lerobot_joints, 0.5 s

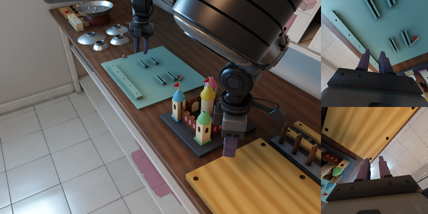R joints 83 70 -122 123 -58 -22 -20, 300 -339 221, 0 0 -100, -38 -93 0, 27. L joints 58 81 -119 123 -41 -28 3, 159 370 152, -10 -4 -99, 89 -44 -7, 30. Torso joints 705. Base. Camera 67 -816 748, 11 78 -61, 98 -17 -4
{"right_j1.pos": 83.0, "right_j2.pos": 69.5, "right_j3.pos": -121.5, "right_j4.pos": 122.8, "right_j5.pos": -57.8, "right_j6.pos": -21.5, "right_j7.pos": -20.1, "right_grip.pos": 29, "left_j1.pos": 58.4, "left_j2.pos": 81.0, "left_j3.pos": -119.1, "left_j4.pos": 123.5, "left_j5.pos": -40.6, "left_j6.pos": -28.2, "left_j7.pos": 2.8, "left_grip.pos": 32, "t1.pos": 705.3, "forward.pos": 0.0, "left.pos": 0.0, "turn_left.pos": 0.0}

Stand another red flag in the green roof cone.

{"right_j1.pos": 83.0, "right_j2.pos": 69.5, "right_j3.pos": -121.5, "right_j4.pos": 122.8, "right_j5.pos": -57.9, "right_j6.pos": -21.6, "right_j7.pos": -20.0, "right_grip.pos": 29, "left_j1.pos": 49.9, "left_j2.pos": 91.0, "left_j3.pos": -121.6, "left_j4.pos": 109.1, "left_j5.pos": -21.7, "left_j6.pos": -16.0, "left_j7.pos": -0.9, "left_grip.pos": 32, "t1.pos": 705.3, "forward.pos": -0.1, "left.pos": 0.0, "turn_left.pos": 0.0}
